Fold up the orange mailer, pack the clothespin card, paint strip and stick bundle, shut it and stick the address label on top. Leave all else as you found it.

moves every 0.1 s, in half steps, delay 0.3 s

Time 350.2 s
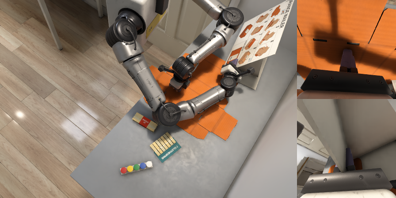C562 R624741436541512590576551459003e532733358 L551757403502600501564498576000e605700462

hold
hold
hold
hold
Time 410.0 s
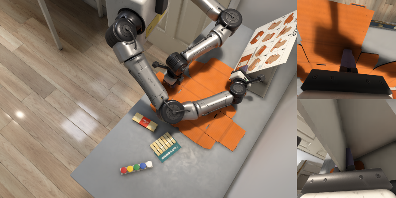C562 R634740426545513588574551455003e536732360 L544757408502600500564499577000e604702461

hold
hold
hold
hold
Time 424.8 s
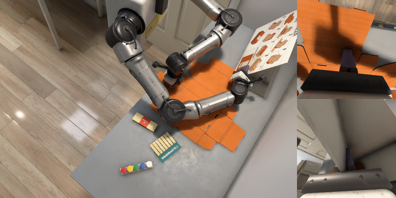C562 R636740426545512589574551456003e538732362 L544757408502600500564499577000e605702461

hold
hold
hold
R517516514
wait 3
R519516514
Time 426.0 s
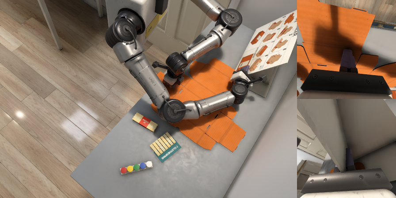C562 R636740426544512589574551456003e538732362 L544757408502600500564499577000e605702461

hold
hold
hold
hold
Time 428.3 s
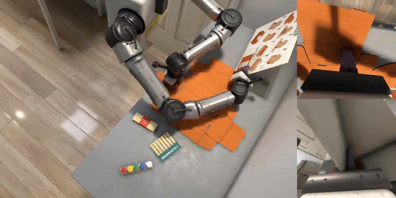C562 R636740426545512589574551456003e538732362 L544757408502600500564499577000e605702461

hold
hold
hold
hold
hold
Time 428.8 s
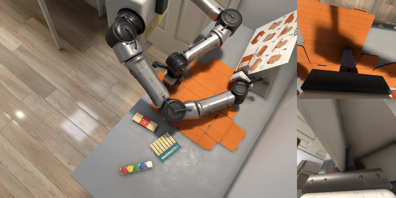C562 R637740426544512589574551456003e538732362 L544757408502600500564499577000e605702461

hold
R521516516
hold
hold
hold
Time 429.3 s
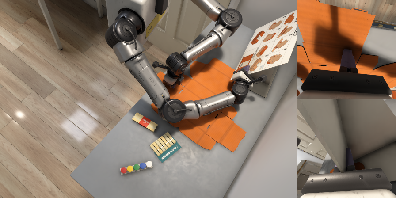C562 R637740426544512589574551456003e538732362 L544757408502600500564499577000e605702461

hold
hold
hold
hold
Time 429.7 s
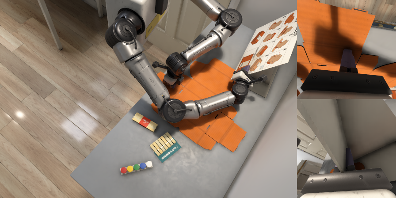C562 R637740426544512589574551456003e538732362 L544757408502600500564499577000e605702461

hold
hold
hold
hold
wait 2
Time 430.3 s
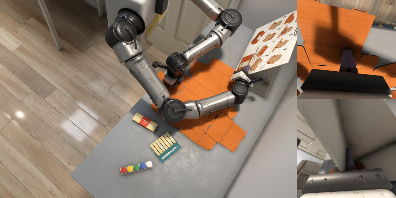C562 R637740426544512589574551456003e538732362 L544757408502600500564499577000e605702461

hold
hold
R521516516
hold
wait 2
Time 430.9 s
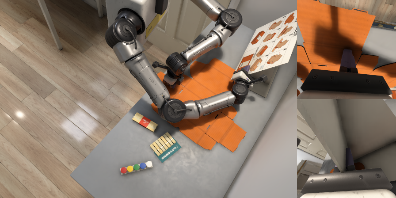C562 R637740426544512589574551456003e538732362 L544757408502600500564499577000e605702461

hold
hold
hold
hold
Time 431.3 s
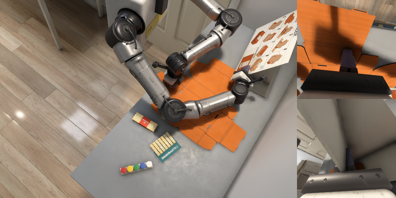C562 R637740426544512589574551456003e538732362 L544757408502600500564499577000e605702461

hold
hold
hold
hold
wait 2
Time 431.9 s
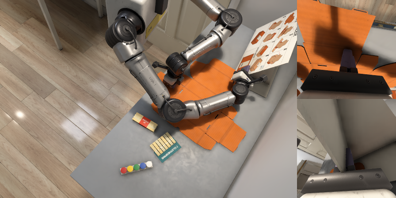C562 R637740426544512589574551456003e538732362 L544757408502600500564499577000e605702461

hold
hold
L481532508
hold
hold
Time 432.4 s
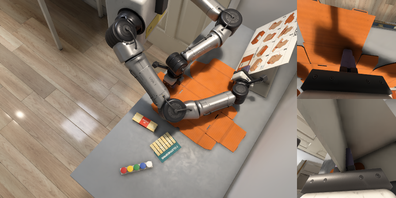C562 R637740426544512589574551456003e538732363 L544757408502600500564499577000e605702461

hold
hold
hold
hold
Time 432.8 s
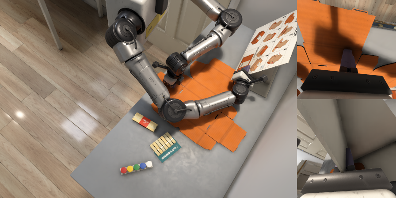C562 R637740426544512589574551456003e538732362 L544757408502600500564499577000e604702461

hold
hold
hold
hold
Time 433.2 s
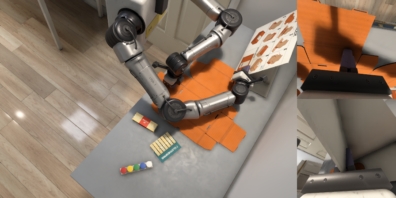C562 R637740426544511589574551456003e538732363 L544757408502600500564499577000e604702461

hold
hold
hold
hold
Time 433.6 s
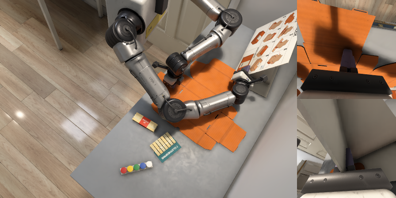C562 R637740426544512589574551456003e538732363 L544757408502600500564499577000e604702461

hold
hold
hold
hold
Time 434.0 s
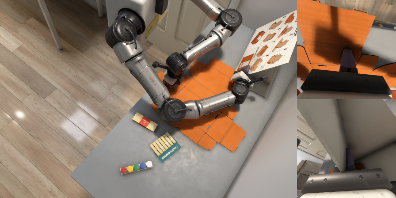C562 R637740426544512589574551456003e538732363 L544757408502600500564499577000e604702461

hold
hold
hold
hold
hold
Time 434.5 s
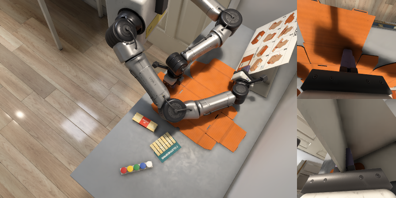C562 R637740426545511589574551456003e538732363 L544757408502600500564499577000e604702461

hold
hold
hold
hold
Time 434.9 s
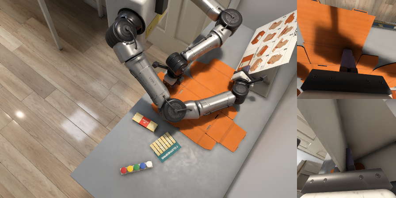C562 R637740426545511589574551456003e538732363 L544757408502600500564499577000e604702461

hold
R519514510 L488524505
R520510504 L494516501
R520506500 L496506502
R518504496 L496496500
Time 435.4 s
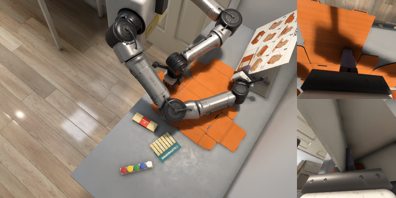C562 R637740426544511589574551456003e538732363 L544757408502600500564499577000e604702461

R510502497 L498488500
R500502500 L500482498e504480500
R485504507 L500482500e500484498
R473504510498502504500 L502484498e502488500
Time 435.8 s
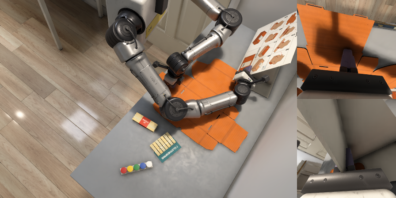C562 R640740426544511589574551457003e540732364 L544757408500600500564500576000e605702461

R465504513 L515492487
R463506511498500504500e476500478 L530500473
R465504513497500506500e476496478 L539504467
R467504513e478494478 L537506471
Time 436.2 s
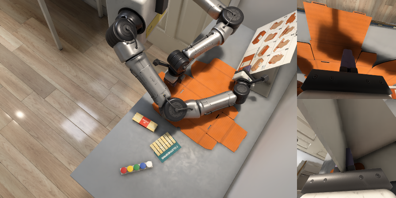C562 R637740427545511589574551456003e538732362 L544753408500600500564500577000e605699461

R465504513497500506500e480492480 L524510482
R467504511e482492480 L506516495
R477504508e491490487 L498516500
Re499492494 L498514500
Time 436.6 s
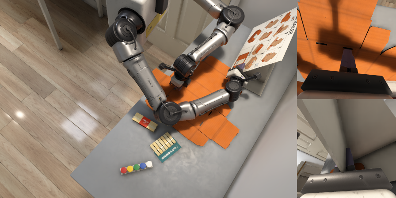C562 R630740429547511588573551454003e533733358 L551753401500600500564500577000e606698462

Re502490496 L502510500
Re505488494 L502510500
L500508500
L498508500
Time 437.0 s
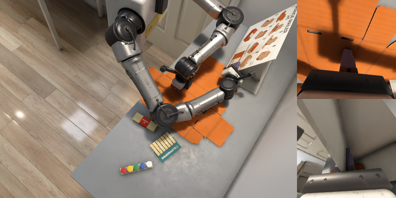C562 R625740431547511587573551454003e529733356 L552756401500600500564500577000e605700462

L498510500
L500512502
L498514502
L496518504
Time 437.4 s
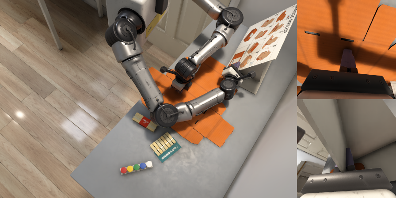C562 R626740431547511587573551454003e530733356 L552757400500600500564500577000e605701462

L494522505
L494526505
hold
hold
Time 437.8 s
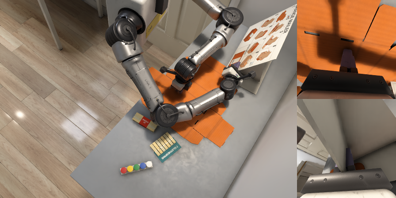C562 R626740431547511588573551454003e529733356 L552757400501600499564500577000e605701462

R500506502
L492526505
R502506502
hold
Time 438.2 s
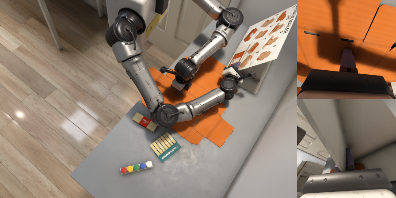C562 R626740431547511588573551454003e530733356 L552757400500600499564500577000e605701462

R504506504
L490526505
hold
hold
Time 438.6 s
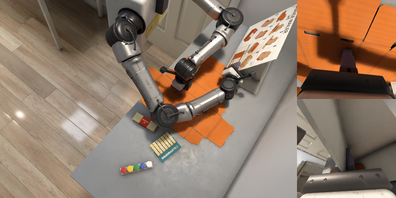C562 R626740431547512588573551454003e530733356 L552757400500600499564500577000e605701462

hold
R505506506
L488526505
hold
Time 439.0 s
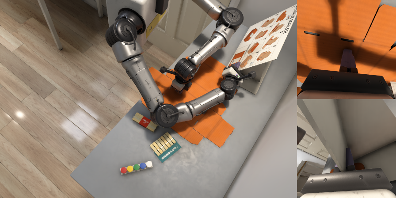C562 R626740431547512588573551454003e530733356 L552757400501600499564500577000e605701462

R507506507
hold
hold
L486528503
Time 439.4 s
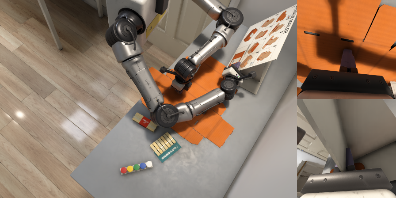C562 R626740431547512588573551454003e530733356 L552757400501600500564500577000e605701462

R507506509
R509508509
L484528503
hold
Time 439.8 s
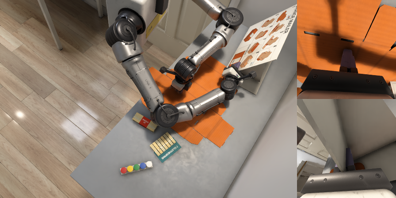C562 R626740431547512588573551454003e530733356 L552757400501600500564499577000e605701462

hold
hold
R511506511
Re514492505
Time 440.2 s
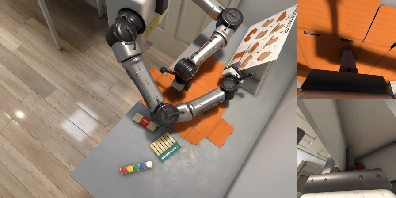C562 R626740431547512588573551454003e530733356 L552757400501600500564499577000e605701461

L482528502
R511506511
R513506511
L482530502
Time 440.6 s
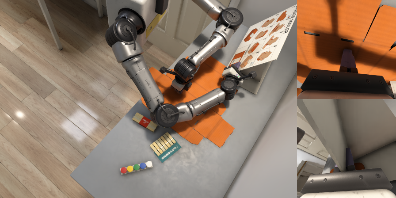C562 R626740431547512588573551454003e530733356 L552757400502600500564499577000e605701461

hold
L482530504
R513506513
R515506513
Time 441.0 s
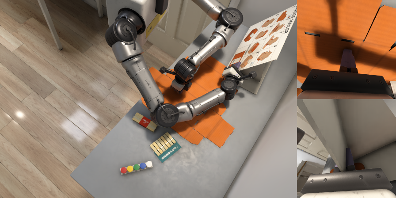C562 R626740431547512588573551454003e530733356 L552757400501600500564499577000e605701461

hold
L482532504
R515506513
hold
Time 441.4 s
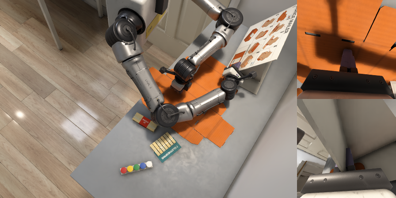C562 R626740431547512588573551454003e530733357 L552757400502600500564499577000e605701461

hold
hold
hold
hold
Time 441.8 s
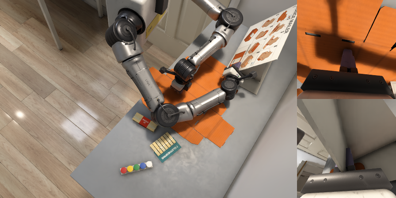C562 R626740431546512588573551455003e530733357 L552757400502600500564499577000e605701461

hold
hold
hold
L482530504
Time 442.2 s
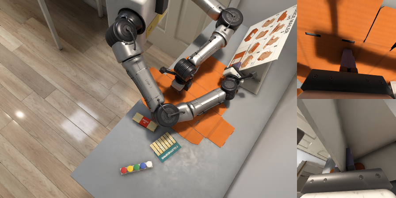C562 R626740431546512588573551454003e530733357 L552757400502600500564499577000e605701461

hold
R513506515
hold
hold
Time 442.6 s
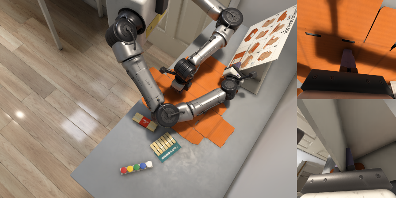C562 R626740431547512588573551454003e530733357 L552757400502600500564499577000e605701461

R513504515
Re515492507
Re515494507
Re516492505
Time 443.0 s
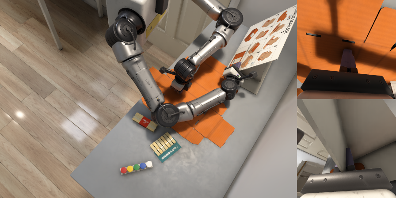C562 R627740431547512588573551454003e530733357 L552757400502600500564499577000e605701461

Re516492505
Re515492507
Re515492507
Re516490505
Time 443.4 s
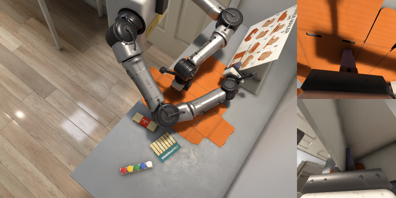C562 R627740431547512588573551454003e531733357 L552757400501600500564499577000e605701461

Re516492505
Re516492505
Re516490505
hold
hold
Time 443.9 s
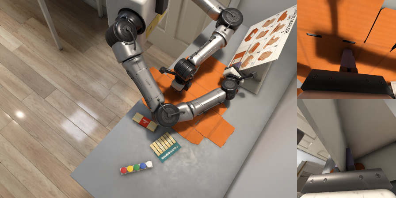C562 R627740431547512588573551454003e531733357 L552757400502600500564499577000e605701461

hold
R513506515
hold
hold
hold
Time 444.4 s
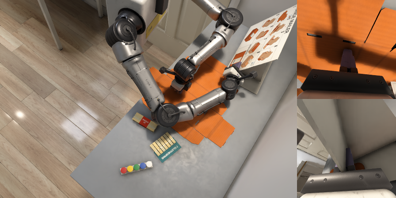C562 R627740431547512588573551454003e531733357 L552757400501600500564499577000e605701461

R513506515
L482530504
hold
R515506515
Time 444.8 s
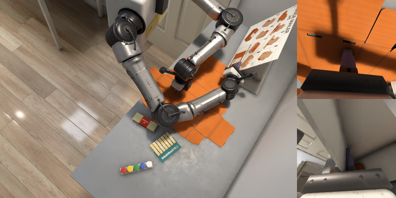C562 R627740431547512588573551454003e531733357 L552757400502600500564499577000e605701461

hold
hold
hold
hold
hold
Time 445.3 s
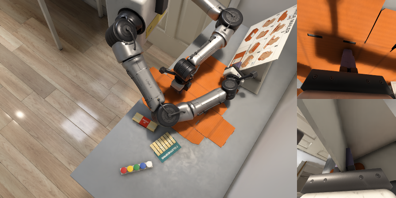C562 R627740431547512588573551454003e531733357 L552757400502600500564499577000e605701461

hold
hold
hold
hold
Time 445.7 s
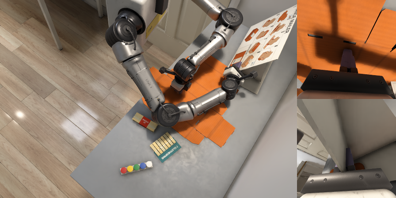C562 R627740431547512588573551454003e531733357 L552757400502600500564499577000e605701461

hold
R513508515
hold
hold
hold
